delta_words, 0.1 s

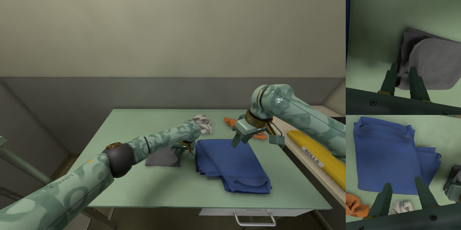R 266 369 296, -3 100 8, -94 0 -34, 44. L 31 551 376, -21 97 14, -98 -21 -2, 22. Base. Head 0 38. Camera 1389, 0 62 79, 100 0 0

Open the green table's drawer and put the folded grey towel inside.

R right 0 L right 6 up 6 near 1 cw 1 tipright 3 open 7 B500500500
